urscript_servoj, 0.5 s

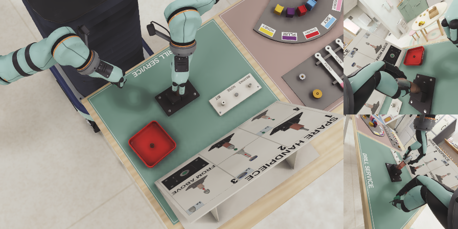R joints 24 33 -35 131 55 -99 56, 389 -86 77, 4 3 -100, 83 55 5, 2, tips 13 29 104, 13 48 105, 6 38 53. L joints 70 45 -70 108 67 -73 71, 494 42 106, -1 1 -100, -84 54 1, 17, tips 13 -24 105, 21 -53 106, 5 -54 105. Torso joints 259. Base. Camera 835 -232 1234, -24 18 -95, 58 82 1
servoj([0.4182, 0.5715, -0.6114, 2.2873, 0.9541, -1.7247, 0.9717]) # right
rq_move(249) # right
set_thumb([0.013, 0.029, 0.104]) # right
set_index([0.013, 0.048, 0.105]) # right
set_middle([0.006, 0.038, 0.053]) # right
servoj([1.2210, 0.7829, -1.2156, 1.8807, 1.1705, -1.2700, 1.2378]) # left
rq_move(202) # left
set_thumb([0.013, -0.024, 0.105]) # left
set_index([0.021, -0.053, 0.106]) # left
set_middle([0.005, -0.054, 0.105]) # left
set_torso([0.259])
set_base([0.000, 0.000, 0.0000])

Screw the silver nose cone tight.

servoj([0.4193, 0.5713, -0.6112, 2.2860, 0.9550, -1.7256, 0.9721]) # right
rq_move(255) # right
set_thumb([0.013, 0.037, 0.102]) # right
set_index([0.014, 0.040, 0.102]) # right
servoj([1.2447, 0.7224, -1.1433, 1.4688, 2.1295, -1.2254, -0.5115]) # left
rq_move(249) # left
set_thumb([0.015, -0.042, 0.099]) # left
set_index([0.019, -0.044, 0.103]) # left
set_middle([0.005, -0.045, 0.102]) # left
set_base([0.000, 0.000, 0.0002])
